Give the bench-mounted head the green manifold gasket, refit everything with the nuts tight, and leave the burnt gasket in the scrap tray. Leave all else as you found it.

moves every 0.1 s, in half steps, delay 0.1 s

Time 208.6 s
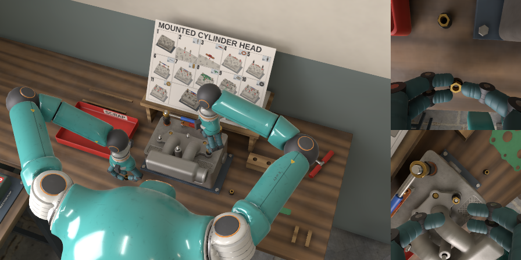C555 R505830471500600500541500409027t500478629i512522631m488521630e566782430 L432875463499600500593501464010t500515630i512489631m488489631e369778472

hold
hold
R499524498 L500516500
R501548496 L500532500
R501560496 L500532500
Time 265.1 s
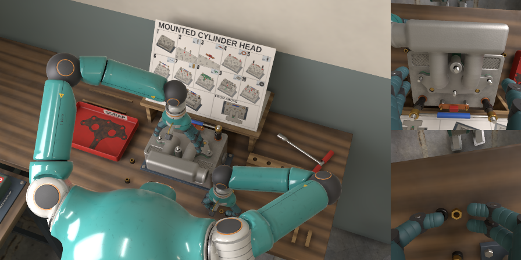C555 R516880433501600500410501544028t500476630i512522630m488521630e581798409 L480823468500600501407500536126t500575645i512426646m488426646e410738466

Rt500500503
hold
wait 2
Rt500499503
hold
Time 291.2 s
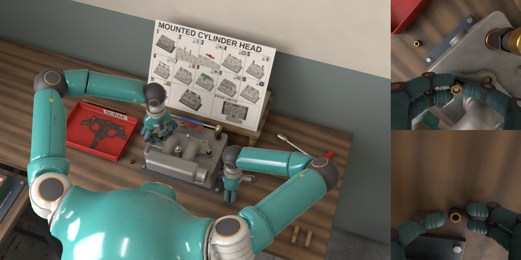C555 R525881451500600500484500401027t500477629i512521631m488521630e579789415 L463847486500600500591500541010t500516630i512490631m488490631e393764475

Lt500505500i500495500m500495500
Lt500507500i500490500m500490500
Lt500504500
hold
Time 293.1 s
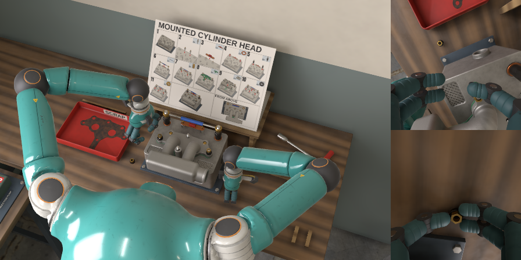C555 R525881451500600500484500401010t500484630i512511631m488512631e579789414 L448845485500600500567500574027t500523630i512479630m488479631e379760472

Rt500502498i500498498m500498498 L453586497500462500500
Rt500504497i500497497m500496497 L457584496500464500500e479532500
L458582498500466500500
L466570497502472499500
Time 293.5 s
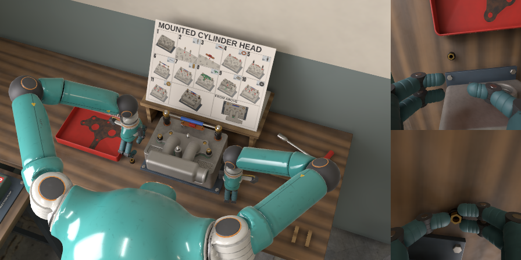C555 R525881451500600500484500401010t500484629i512510631m488512630e579789414 L438863484500600499544500590027t500523630i512479630m488479631e374768472

L475556499502480499500
L487530499500490500500
hold
hold
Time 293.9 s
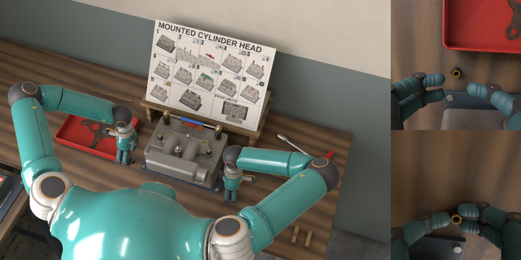C555 R525881451500600500484500401010t500484629i512510630m488512630e579789414 L435870484500600500535500594027t500523630i512479630m488479631e372772472

L502500499
Ri500497498
Rt500505497 L500500500
R500490500m500495498 L500510500
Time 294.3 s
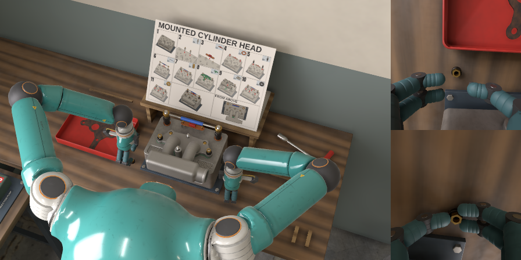C555 R525881451500600500484500401010t500484629i512510630m488512630e579789414 L435871484500600500536500593027t500523630i512479630m488479631e373772472

R500472500 L501526502
R501458502 L501538502
R501454502 L500540500
R500454500 L500534500
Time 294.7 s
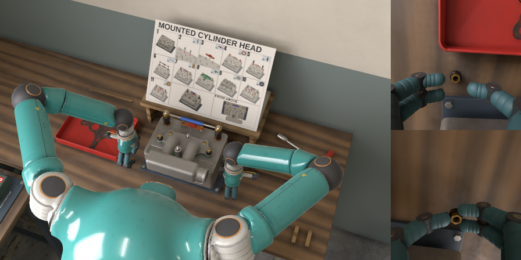C555 R525873451500600500484500401010t500485629i512510630m488512631e580784413 L435877484500600500536500593027t500523630i512479630m488479631e374776473

R496452501500504500500i500496498m500495497 L500528500
R491440505500512500500e500462500 L499520498
R481424507500522500500t500506497m500494497e495454505
R476410509500530500500e491452507 Le502494501
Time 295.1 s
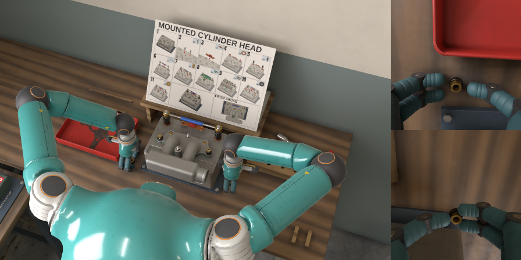C555 R523860452500600500475500403010t500484629i512510630m488512631e580776413 L435882484500600500536500593027t500523630i512479630m488479631e375779473

R472404510500532500500e488452510
R472400510500534500500e484448509
R472402510498534499500
R465412514500540500500
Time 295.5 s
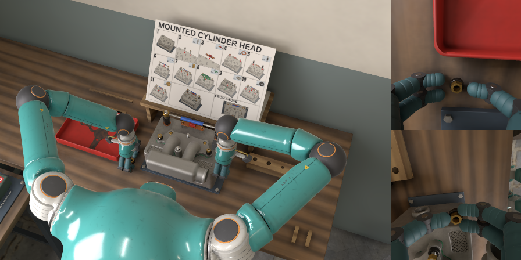C555 R516836455500600500449500414010t500485629i512510631m488512631e577765415 L435881484500600500536500593027t500523630i512479630m488479631e376778473

R454440515500550500500
R449462517500558500500
R443480520498564501500e453482540
R440492521500568500500e449484542
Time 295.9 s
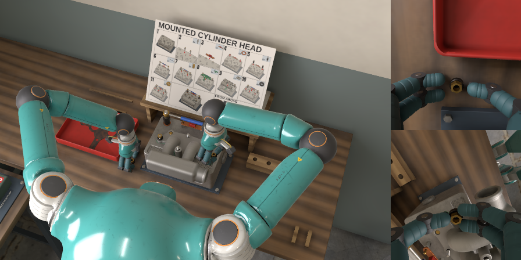C555 R506829458500600500420500439010t500485629i512510631m488512631e569760422 L435882484500600500536500593027t500523630i512479630m488479631e376778473

R440496521500568500500e449488540
R440496521501570502500e448492538
R440494521501570502500e448490536
R439494520500568500500e445490532
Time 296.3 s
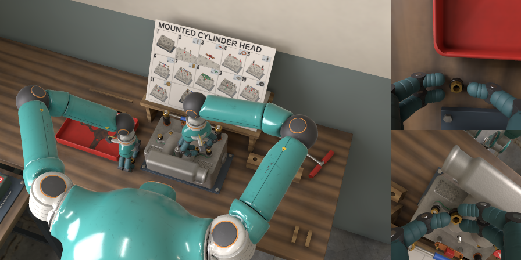C555 R493828463500600500401500486010t500485629i512510631m488512631e558758430 L435882484500600500536500593027t500523630i512479630m488479631e376778473

R441496519500568500500e444490531
R447494519502560501500
R460500513501548502500
R476496509500530500500 L501498502
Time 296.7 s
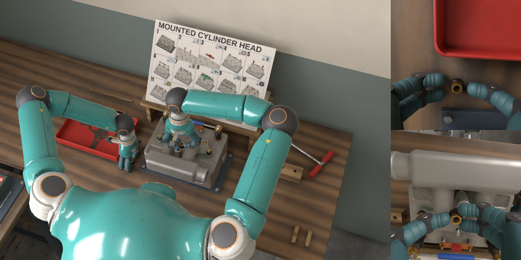C555 R481827467500600500405500530010t500485629i512510631m488512631e547756435 L435882484500600500536500593027t500523630i512479630m488479631e376778473

R488498503500512500500
R498500501
hold
hold
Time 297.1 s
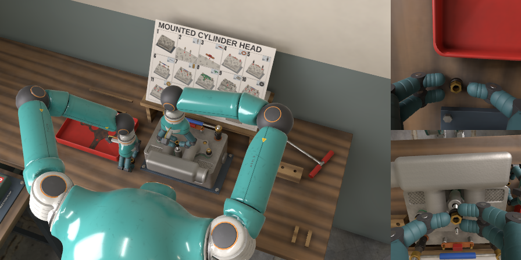C555 R480826467500600500406500535010t500485629i512510631m488512631e546756436 L435882484500600500536500593027t500523630i512479630m488479631e376778473

R500510500
R502518499
R502518499
R500512500
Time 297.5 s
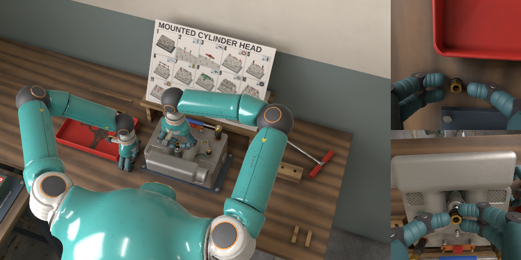C555 R480829467500600500406500535010t500485629i512510631m488512631e546757436 L435882484500600500536500593027t500523630i512479630m488479631e376778473

R500510500
R500508500
R500506500
R502504499
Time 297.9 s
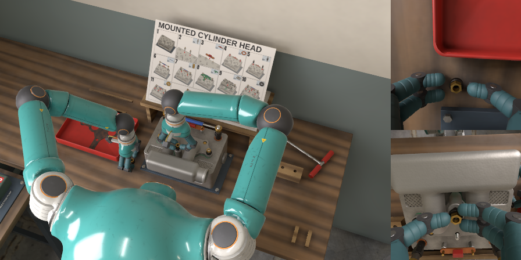C555 R480831467500600500406500535010t500485629i512510631m488512631e546758437 L435882484500600500536500593027t500523630i512479630m488479631e376778473

R502504499
R500504500
R500506500
R500506500
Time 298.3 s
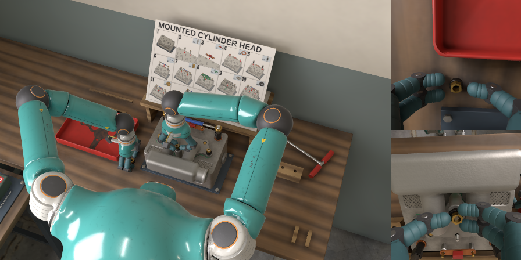C555 R480832467500600500406500535009t500485629i512510631m488512631e546759437 L435882484500600500536500593027t500523630i512479630m488479631e376778473

R500508500
R500508500
hold
hold
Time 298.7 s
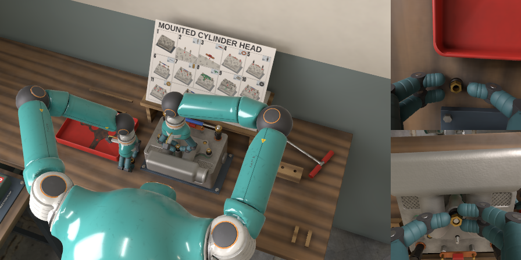C555 R480833467500600500406500535009t500485629i512510630m488512631e546760437 L435882484500600500536500593027t500523630i512479630m488479631e376778473

Rt500503499i500499500m500496498
R501504502t500500501i500503501m500501500
Rt500498500i500505501m500502500
Rt500494500i500508501m500506500
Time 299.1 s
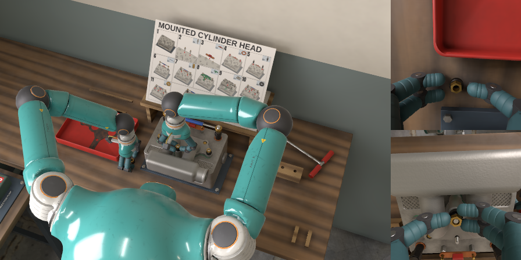C555 R480834467500600500406500535010t500485629i512511631m488513631e546760437 L435882484500600500536500593027t500523630i512479630m488479631e376778473

R500500500t500492500i500510500m500509500
Rt500494500
hold
hold
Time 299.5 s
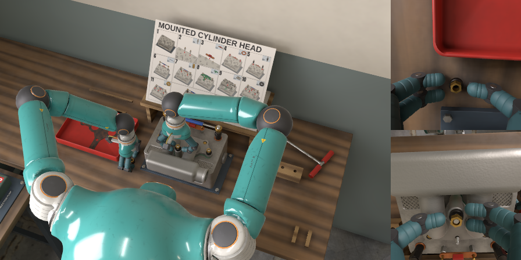C555 R480834467500600500406500535026t500477629i512520631m488521631e546760437 L435882484500600500536500593027t500523630i512479630m488479631e376778473

hold
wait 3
R500476500 Lt500494500i500505500m500505500
R504456501
R522458504500494500500e516474483 Lm500505500
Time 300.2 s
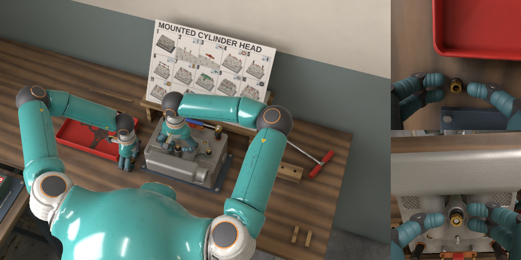C555 R480830467500600500406500535028t500477629i512521631m488522631e547757436 L435882484500600500536500593023t500521630i512481630m488480631e376778473

R546476508500488500500 Lt500497500i500505500m500505500
R572494511500480500500 Lt500498500i500505500m500505500
R589512512499476498500 Lt500497500m500505500
R596520514499474498500 Lt500497500i500505500m500505500
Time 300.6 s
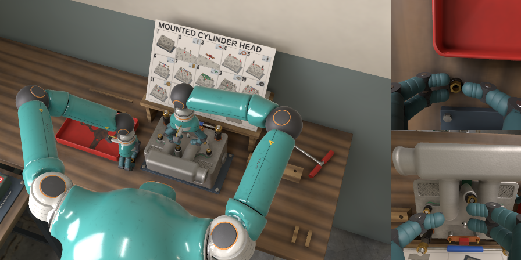C555 R492826469500600500403500524028t500477629i512521631m488522631e557757431 L435882484500600500536500593013t500516630i512486630m488486631e376778473

R596522514500474500500 Lt500496500i500505500m500505500
R596524514500474500500e554516464 Lt500500499i500501500m500501499
R593526513500474500500e548512463 Lt500498498i500501499m500502498
R594528515500474500500 Lt500495496i500503497m500504496
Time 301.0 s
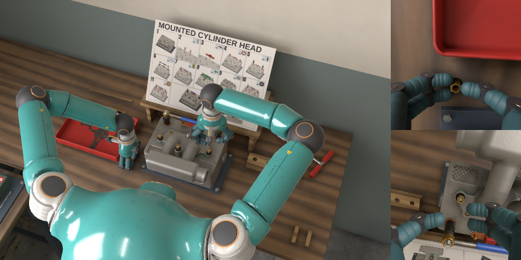C555 R513831472500600500400500505028t500477629i512521631m488522631e569761423 L435882484500600500536500593010t500515630i512488631m488488631e376778473

R594526515500474500500
R594526515499474498500 Lt500494497i500504497m500506497
R593526513499474498500 Li500505498
R593526513500472500500
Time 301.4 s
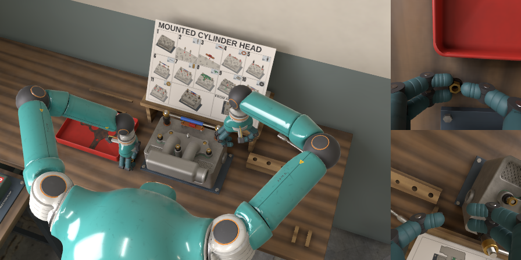C555 R536838475500600499401500483028t500477629i512521631m488522631e577766415 L435882484500600500536500593010t500515629i512488630m488488631e376778473

R593528513500472500500e523512473
R594528515502474499500
R594526515502474499500 Li500505497
R593528513499474498500
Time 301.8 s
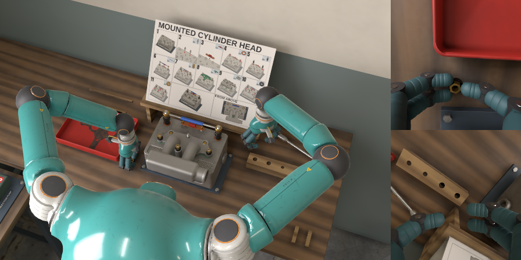C555 R554843478499600500406499466028t500477629i512521631m488522631e582770410 L435882484500600500536500593010t500515629i512488631m488488631e376778473

R593528513499474498500 Lt500493497
R593528513500474500500
R594528515500474500500
R592528515500472500500e496518507
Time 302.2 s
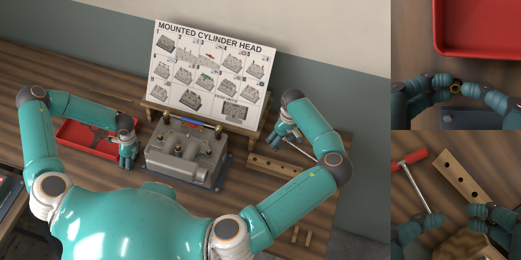C555 R575849480499600500414499449028t500477629i512521631m488522631e583775409 L435882484500600500536500593010t500515630i512488631m488488631e376778473

R591528513500472500500
R587524513502476499500
R578524511500478500500
R559516510499482498500
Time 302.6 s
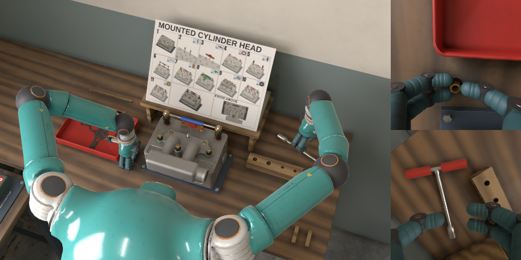C555 R594854483499600500425499434028t500477629i512521631m488522631e581781413 L435882484500600500536500593010t500515630i512488631m488488631e376778473

R539512505499488498500
R521506502
hold
hold
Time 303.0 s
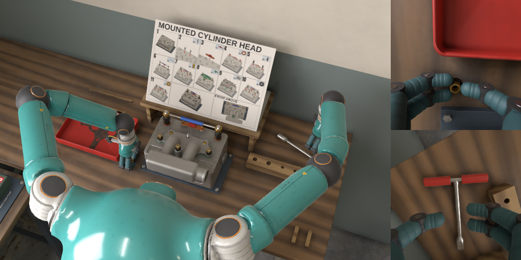C555 R601856484500600499430499428028t500477629i512521631m488522631e579784415 L435882484500600500536500593010t500515630i512488631m488488631e376778473

hold
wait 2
L500502500
hold
hold
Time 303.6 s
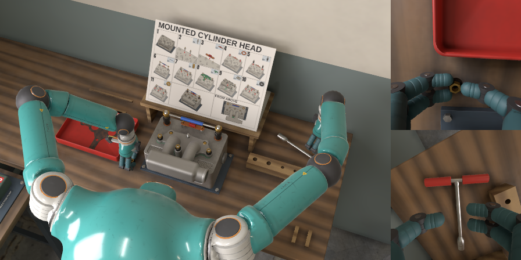C555 R601856484500600500430500428028t500477629i512521631m488522631e579783415 L435882484500600500536500593010t500515630i512488631m488488631e376778473

Rt500499502i500502502m500502501
Rt500488511i500513511m500512510
Rt500470518i500532517m500532517
Rt500456514i500541514m500541514
Rt500463507i500537507m500536507
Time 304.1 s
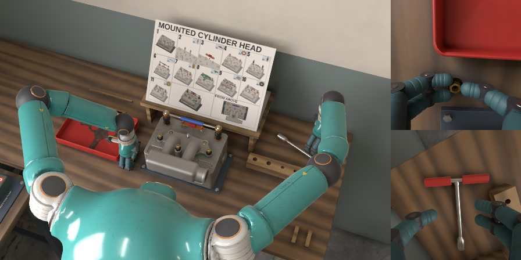C555 R601856484500600500430500428081t500451647i512548647m488549647e579783415 L435882484500600500536500593010t500515630i512488631m488488631e376778473

Rt500474499i500522500m500522500
Ri500513498m500513498
hold
hold
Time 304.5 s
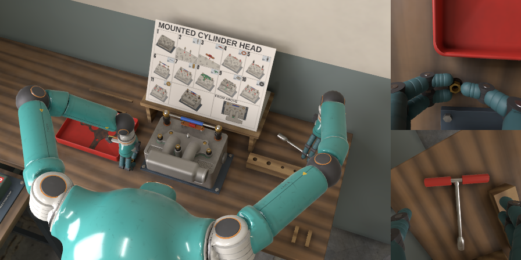C555 R601856484500600500430500428126t500425646i512572647m488573647e579783415 L435882484500600500536500593010t500515630i512488631m488488631e376778473

Rt500508500i500492500m500491500 L498484501
Rt500512500i500488500m500488500 L498466501
Rt500511500i500489500m500488500 L501456502
Rt500509499i500490499m500489499 L501456498
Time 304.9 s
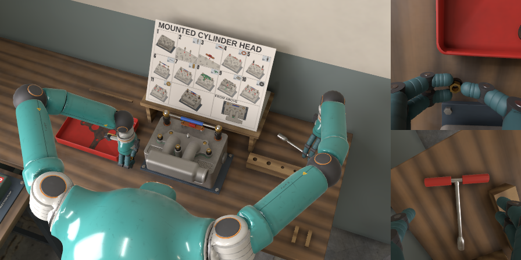C555 R601856484500600500430500428109t500436646i512562647m488562647e579783415 L435876484500600500536500593009t500515630i512488631m488488631e374775472

Rt500507500i500489500m500489500 L504454499
Rt500506500i500489500m500489500 L506454500500502500500
Rt500506500i500488500m500488500 L513444502500512500500
Rt500507500i500488500m500488500 L521434500498522501500
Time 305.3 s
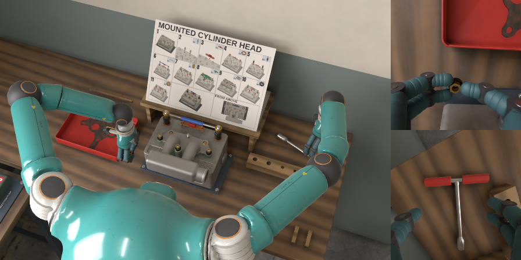C555 R601856484500600500430500428089t500443646i512550647m488549647e579783415 L436865484500600500539500592009t500515630i512488631m488488631e372769471

Rt500508500i500488500m500488500 L529418500500530500500e513454496
Rt500508500i500488500m500488500 L538412502500536500500
Rt500509500i500488500m500488500 L549416503500546500500
Rt500509500i500488500m500488500 L557424504500556500500
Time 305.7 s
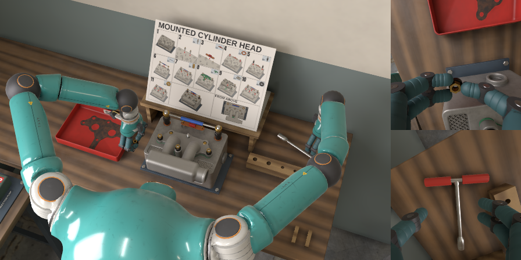C555 R601856484500600500430500428066t500453646i512536647m488536647e579783415 L444847484501600500563499578009t500515630i512488631m488488631e376760471

Rt500509500i500488500m500488500 L564432505499562502500
Rt500509500i500488500m500489500 L566440504499566502500
Rt500512500i500495500m500495500 L568452504500566500500
Rt500512500i500495500m500496500 L570464503499566498500e559490508
